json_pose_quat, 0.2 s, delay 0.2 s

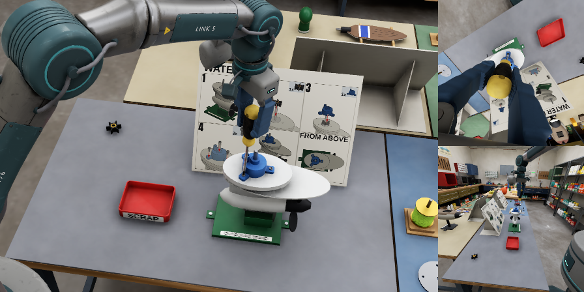R 599 -257 369, 1 0 -100, 39 92 0, 31. Base. Camera -182 -582 1192, 61 30 -73, 47 -88 3
{"arm": {"position": [0.599, -0.257, 0.369], "rotation": [0.003, 0.201, 0.980, -0.001], "gripper": 0.031}, "base": [0.000, 0.000, 0.000]}

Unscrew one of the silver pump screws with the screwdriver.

{"arm": {"position": [0.591, -0.253, 0.372], "rotation": [0.000, -0.099, 0.995, -0.001], "gripper": 0.000}}
